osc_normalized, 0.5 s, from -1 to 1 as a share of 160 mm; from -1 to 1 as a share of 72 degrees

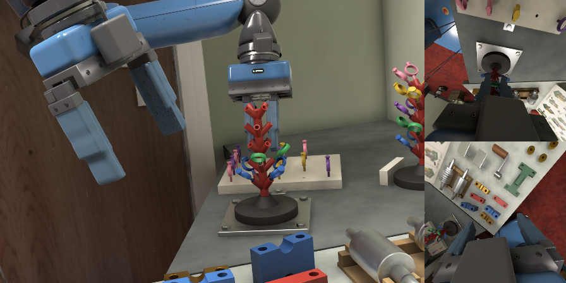R 433 -205 213, 34 1 -94, -46 -87 -18, 94. L 548 158 109, -5 -42 -91, 99 -12 0, 22. Base. Camera 548 -781 350, -8 97 -24, 99 5 -11

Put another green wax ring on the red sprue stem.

[0.000, 0.000, 0.000, 0.000, 0.000, 0.000, -1.00, -0.002, -0.002, 0.002, 0.000, 0.000, 0.000, 0.41, 0.000, 0.000, 0.000]
